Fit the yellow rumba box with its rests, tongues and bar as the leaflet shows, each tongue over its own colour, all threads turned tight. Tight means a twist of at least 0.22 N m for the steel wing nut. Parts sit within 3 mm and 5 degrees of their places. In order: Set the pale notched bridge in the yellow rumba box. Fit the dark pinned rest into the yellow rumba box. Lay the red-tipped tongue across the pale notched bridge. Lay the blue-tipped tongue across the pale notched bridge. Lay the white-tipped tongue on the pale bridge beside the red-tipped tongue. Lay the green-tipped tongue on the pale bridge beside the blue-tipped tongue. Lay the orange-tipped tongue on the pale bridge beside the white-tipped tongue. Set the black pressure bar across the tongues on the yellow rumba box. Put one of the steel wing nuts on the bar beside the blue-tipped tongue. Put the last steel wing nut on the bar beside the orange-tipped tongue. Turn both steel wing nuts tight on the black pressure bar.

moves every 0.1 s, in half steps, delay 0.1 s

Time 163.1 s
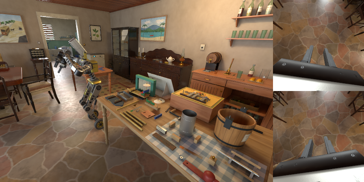C523 R202604704465584458424500565037e200578793 L257604633451584477457500590035e333595607

B517500518
B521500523
B526501527
B530501531
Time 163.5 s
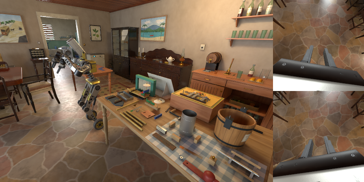C523 R197604693467584456420500560037e189578779 L257604625452584474452500588035e335595603

L502502498 B533501535
B536501539
B540502543
L500500498 B544502546
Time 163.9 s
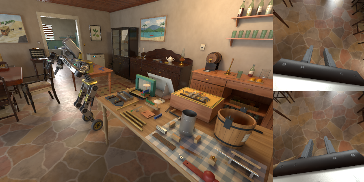C523 R191604671472584453414500551037e173578754 L258604609455584469443500582035e338595596

B547502550
R500500498 B550502553
B553503557
R502500498 B556503560
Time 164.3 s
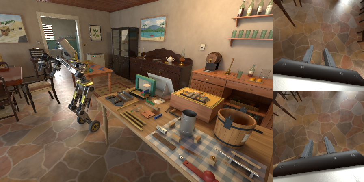C523 R187604638480584449407500537037e155578717 L262604588461584462431500572035e344595588

B559503563
B562504565
B564504568
B566504570
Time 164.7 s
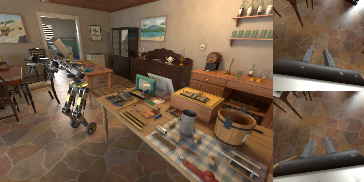C523 R189604598490584446402500518037e142578668 L272604563469584455418500557035e352595578

B567505572
B569505574
B571505576
L502500500 B572505577
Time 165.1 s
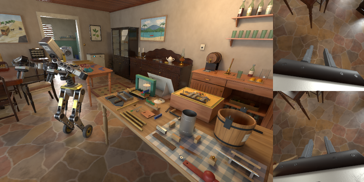C523 R200604553502584445400500496037e139578610 L289604537480584450407500538035e364595570

B573505578
B574505579
R502500500 B575506580
B575506580
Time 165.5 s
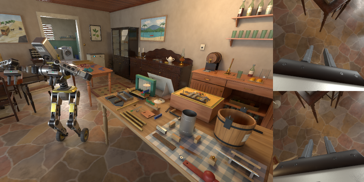C523 R223604508515584448404500472037e151578549 L313604515492584446401500514035e379595564

B575506580
B575505581
B575505580
B575505580
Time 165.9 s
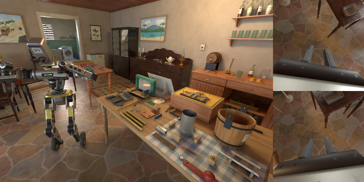C523 R257605470527584453414500450037e177578492 L343604498506584446401500490035e394595562

B574506579
B573506578
B571505576
B570504575
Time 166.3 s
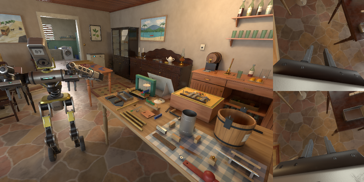C523 R299605442538584461428500430037e215578444 L376604490518584449406500466035e410595564

B568504573
B567504571
B565504569
B563504567
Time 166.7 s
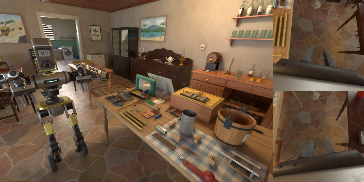C523 R342605425546584470445500416037e259578410 L406604489529584454415500447035e423595569

B560504564
B557504561
B554503558
B551502555
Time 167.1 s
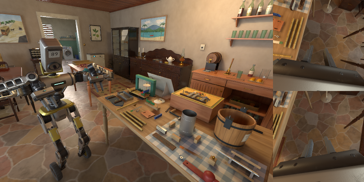C523 R381605419550584479462500407037e302578388 L432604494537584460427500431035e433595575

R498500500 B548502551
B545502548
L500500500 B542502545
B539501541
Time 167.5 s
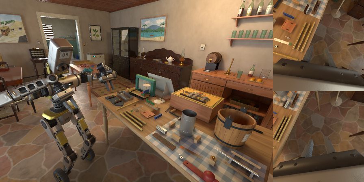C523 R413605419553584487477500403037e338578377 L452604501543584467439500421035e440595581

B535501537
B531501533
R498498500 L498500500 B527501529
B523500524
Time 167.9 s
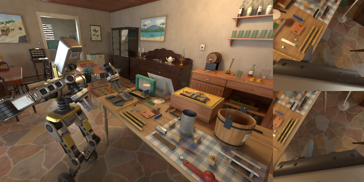C523 R436605423554584493488500401037e364578372 L466605508546584472448500415035e445595586

B519500520
R498500498 B515500516
L500500498 B510500512
B506500507
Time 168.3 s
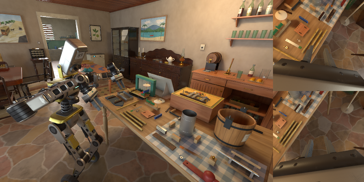C523 R447605425554584496493500400037e377578371 L472605512548584474453500412035e447595588

hold
hold
hold
L503506506500496500503
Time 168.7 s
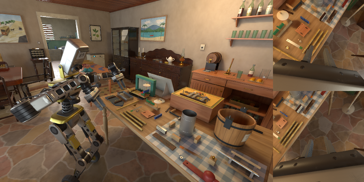C523 R449604425555584497494500400037e378578371 L473605512548584475453500412035e447595589

L510516512500490500500
L516528521500480500500
L522538531500472502500
L527546536500468502500
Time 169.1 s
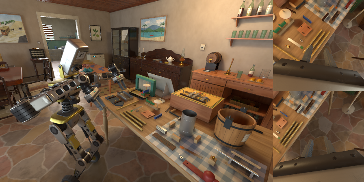C523 R449604425555584497494500400037e378578371 L476609516550584480463500407038e446597591

L527550540500466502500
L527550540500466502500
L527550540500464500500
L527548540500464500500
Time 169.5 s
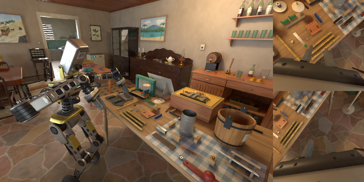C523 R449604425555584497494500400037e378578371 L482620524552585493488500401038e443601594

L527550540500466502500
L527550540500466502500
L525550538500464502500
L525548538500464500500
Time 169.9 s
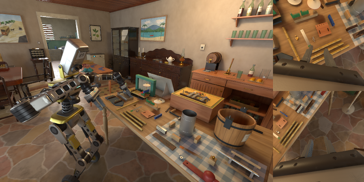C523 R449604425555584497494500400037e378578371 L488631533551585507515499401038e441605595

L525550538500466500500
L526550540500466502500
L525550538500464502500
L525548538500464500500
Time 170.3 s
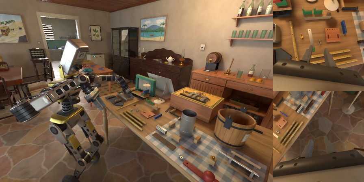C523 R449604425555584497494500400037e378578371 L493642541547586520540500409038e440609595

L525548538500466500500
L522546535500468500500
L520542531498470500500
L516530523498478500500
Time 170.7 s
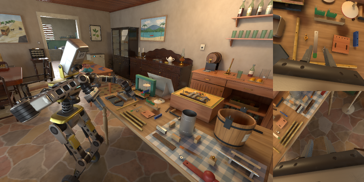C523 R449604425555584497494500400037e378578371 L499652549540586531562500422038e440612594

L511520514500486500500
L503510506
L500502502
L500498500500500500500
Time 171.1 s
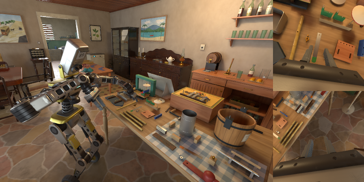C523 R449605425555584497494500400037e378578371 L501656552536586535569500428038e440613593

hold
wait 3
L505510503
L507524507
L515546514
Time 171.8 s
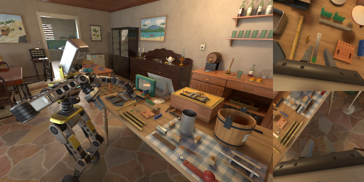C523 R449604425555584497494500400037e378578371 L501657552536586535569500428038e440614593

L520562519500502500500
L520570519
L515570518
L510562508e497512496
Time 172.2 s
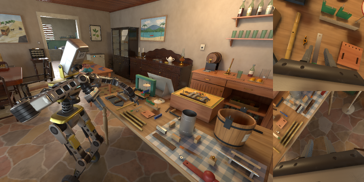C523 R449604425555584497494500400037e378578371 L505671556536587534569500427038e439618592

L503550504
L500534500
L500522500
hold
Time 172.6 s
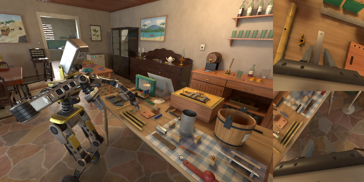C523 R449604425555584497494500400037e378578371 L506680557536587534569500427038e439620591

hold
L500502500500500500462
hold
hold
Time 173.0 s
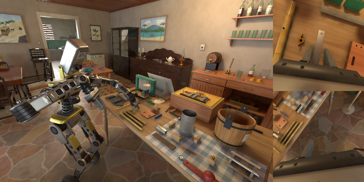C523 R449604425555584497494500400037e378578371 L506681557537586535569500427023e439620591

hold
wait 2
L500486500
L500468498
L500438498500502500500
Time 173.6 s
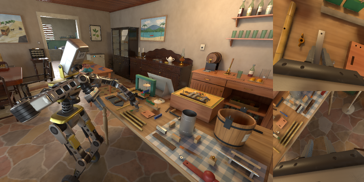C523 R449605425554584497494500400037e378578371 L506678557537586534569500427023e439619592

L497416496500504500500
L489404486500512500500
L481406471500522500500
L475418462502530500500
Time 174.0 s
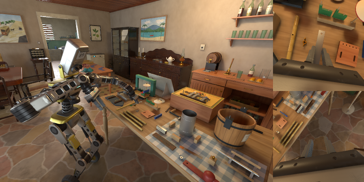C523 R449604425555584497494500400037e378578371 L503658553540586531561499421023e439613595

L472432456502534500500
L469440455500536500500
L469442455500536500500
L469444453500536498500
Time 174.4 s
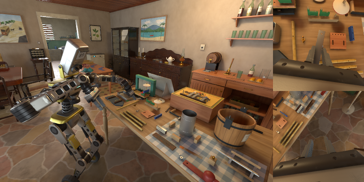C523 R449604425555584497494500400037e378578371 L497644544547586520538500408023e439608597

L469444453500536498500
L467442453502536500500
L467442453502536500500
L467444451500538498500
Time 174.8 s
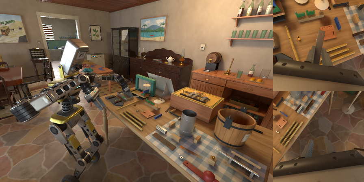C523 R449605425555584497494500400037e378578371 L490632533552585507512500401023e440605596

L467444451500538498500e511476492
L467442453500536500500
L467442453498536500500
L465444453498536498500
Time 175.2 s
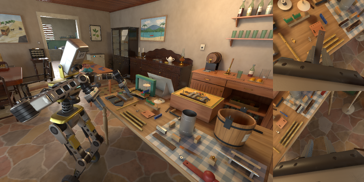C523 R449605425555584497494500400037e378578371 L482619523552585491484500401023e443600594

L465444453500536498500
L467446453500534498500
L470450457500532500500
L478462469500524500500
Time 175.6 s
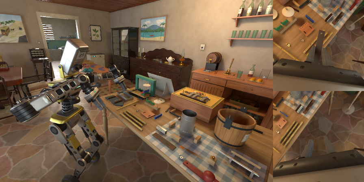C523 R449605425555584497494500400037e378578371 L475607513549584478459500409023e447596589

L487476482498514500500
L494490491498506500500
hold
L500500500
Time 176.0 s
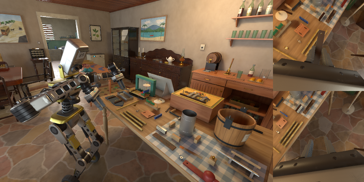C523 R449604425555584497494500400037e378578371 L473604511548584474453500412023e448595587

hold
B501500501
B509500504
B522500509
B537500514
B549501518
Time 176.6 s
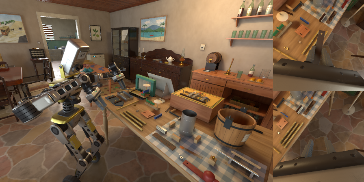C523 R456604425555584498496500400037e389578369 L478604511549584475455500411023e454595587

B556501521
L502500502 B557501522
B552501521
B542501517
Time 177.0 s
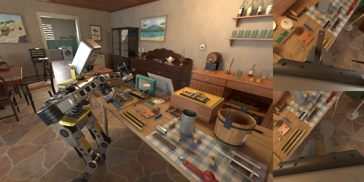C523 R484605426555584501502500400037e421578365 L501604513550584478460500408023e471595587

B528501511
B513500505
B502500505
L496498499 B499500512
